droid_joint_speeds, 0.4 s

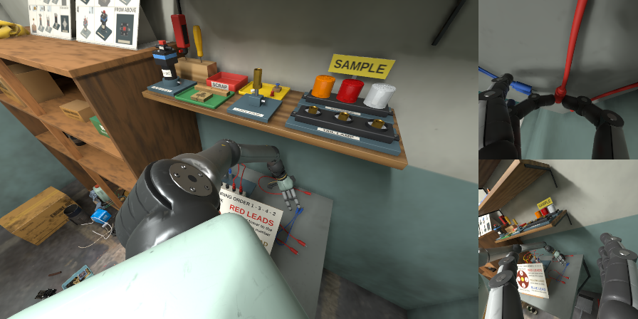R joints -16 51 52 142 -53 29 -165, 408 -221 576, 51 86 -7, 80 -50 -34, 126, tips 0 -75 145, 23 74 147, 0 74 147, -23 74 147. L joints 47 48 -69 48 -44 18 -45, 615 411 24, 36 -43 -83, 62 77 -13, 9, tips 0 15 129, 23 -77 145, 0 -12 131, -23 -80 144. Torso joints 938. Base. Head 61 43. Camera 94 73 810, 35 64 -68, 88 -48 0

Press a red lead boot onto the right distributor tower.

[0.00, 0.00, 0.00, 0.00, 0.00, 0.00, 0.00, 0.00, 0.000, 0.000, 0.000, 0.000, 0.000, 0.000, 0.000, 0.000, 0.000, 0.000, 0.000, 0.000, -0.04, -0.03, -0.02, -0.08, 0.04, 0.05, -0.04, 1.00, 0.000, 0.017, 0.008, 0.000, 0.000, 0.000, 0.000, -0.022, 0.014, 0.000, 0.001, 0.001, 0.000, 0.000, 0.000, 0.000, 0.00, 0.00]
